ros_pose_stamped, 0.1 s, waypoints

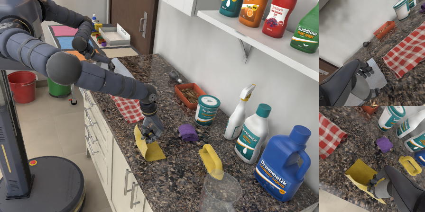R 552 -376 794, -38 -12 -92, 89 21 -40, 0, tips 15 41 124, 23 50 126, 9 52 127, -13 47 122, -27 49 110. L 404 136 807, 14 3 -99, -97 -21 -14, 44, tips 16 -17 124, 21 -76 126, 4 -76 125, -12 -77 121, -27 -79 109. Base. Camera 373 -1168 1509, 22 80 -56, 98 -19 12
right_pose: {position: {x: 0.5524, y: -0.3758, z: 0.7939}, orientation: {x: -0.606, y: -0.768, z: 0.171, w: 0.115}}
right_gripper: {position: 0.0000}
right_thumb: {thumb_x: 0.0152, thumb_y: 0.0413, thumb_z: 0.1244}
right_index: {index_x: 0.0226, index_y: 0.0502, index_z: 0.1257}
right_middle: {middle_x: 0.0086, middle_y: 0.0518, middle_z: 0.1272}
right_ring: {ring_x: -0.0127, ring_y: 0.0468, ring_z: 0.1219}
right_little: {little_x: -0.0271, little_y: 0.0488, little_z: 0.1095}
left_pose: {position: {x: 0.4039, y: 0.1356, z: 0.8073}, orientation: {x: -0.778, y: 0.625, z: -0.044, w: 0.056}}
left_gripper: {position: 0.0441}
left_thumb: {thumb_x: 0.0155, thumb_y: -0.0172, thumb_z: 0.1245}
left_index: {index_x: 0.0211, index_y: -0.0764, index_z: 0.1258}
left_middle: {middle_x: 0.0041, middle_y: -0.0761, middle_z: 0.1253}
left_ring: {ring_x: -0.0122, ring_y: -0.0768, ring_z: 0.1214}
left_little: {little_x: -0.0272, little_y: -0.0787, little_z: 0.1088}
base: {forward: 0.0000, left: 0.0000, turn_left: 0.000}

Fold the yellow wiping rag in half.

right_pose: {position: {x: 0.5696, y: -0.3711, z: 0.7893}, orientation: {x: -0.597, y: -0.756, z: 0.221, w: 0.150}}
right_thumb: {thumb_x: 0.0197, thumb_y: 0.0770, thumb_z: 0.1049}
right_index: {index_x: 0.0183, index_y: 0.0286, index_z: 0.1144}
right_middle: {middle_x: 0.0050, middle_y: 0.0384, middle_z: 0.1198}
right_little: {little_x: -0.0271, little_y: 0.0492, little_z: 0.1095}
left_pose: {position: {x: 0.4044, y: 0.1358, z: 0.8069}, orientation: {x: -0.778, y: 0.625, z: -0.044, w: 0.055}}
left_thumb: {thumb_x: 0.0154, thumb_y: -0.0173, thumb_z: 0.1245}
left_index: {index_x: 0.0211, index_y: -0.0763, index_z: 0.1259}
left_little: {little_x: -0.0275, little_y: -0.0782, little_z: 0.1097}
base: {forward: -0.0001, left: 0.0000, turn_left: 0.001}
